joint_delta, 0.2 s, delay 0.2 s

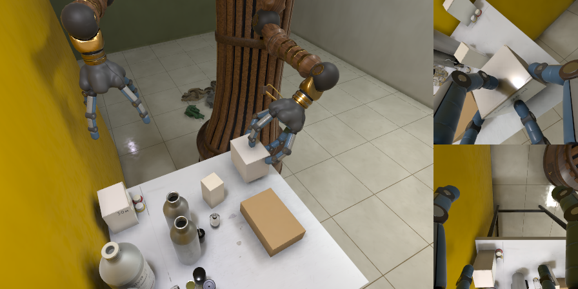R joints 52 48 -84 94 48 -97 -53, 673 -259 205, 0 0 -100, 0 100 0, 195, tips 0 -110 179, 109 0 179, 0 109 179, -109 0 179. L joints 89 -21 -54 106 28 -88 7, 587 200 112, 48 -51 -71, -72 -69 0, 110, tips 0 64 179, 31 0 176, 0 -65 179, -34 0 177. Torso joints 495. Camera 1166 279 696, -66 -26 -71, -34 94 -3

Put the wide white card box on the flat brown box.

L516624383507570504645483t500490499i493500498m500514498r510500497
